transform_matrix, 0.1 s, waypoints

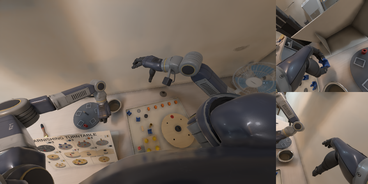R 432 -149 421, 32 27 -91, 70 58 42, 96, tips 15 -12 123, 21 106 124, 4 106 125, -13 107 122, -28 104 102. L 363 137 163, 6 6 -100, 99 -9 6, 27, tips 15 -24 124, 24 -66 125, 6 -66 125, -10 -43 56, -22 -41 51. Base. Head -17 57. Camera 100 -22 786, 52 -16 -84, -30 -95 0
right matrix: -0.641 0.696 0.322 0.432 0.767 0.583 0.268 -0.149 -0.001 0.419 -0.908 0.421; gripper: 0.096; thumb: 0.015 -0.012 0.123; index: 0.021 0.106 0.124; middle: 0.004 0.106 0.125; ring: -0.013 0.107 0.122; little: -0.028 0.104 0.102
left matrix: 0.083 0.995 0.063 0.363 0.994 -0.087 0.061 0.137 0.066 0.057 -0.996 0.163; gripper: 0.027; thumb: 0.015 -0.024 0.124; index: 0.024 -0.066 0.125; middle: 0.006 -0.066 0.125; ring: -0.010 -0.043 0.056; little: -0.022 -0.041 0.051
base: 0.000 0.000 0.000
head: -0.305 0.996

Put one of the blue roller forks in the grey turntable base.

right matrix: -0.638 0.699 0.325 0.432 0.770 0.582 0.260 -0.150 -0.007 0.416 -0.909 0.421
left matrix: -0.143 0.988 0.063 0.386 0.987 0.137 0.088 0.186 0.078 0.075 -0.994 0.135; gripper: 0.012; thumb: 0.016 -0.039 0.120; index: 0.023 -0.059 0.123; middle: 0.006 -0.061 0.123; ring: -0.010 -0.042 0.056; little: -0.021 -0.040 0.052
head: -0.294 0.991
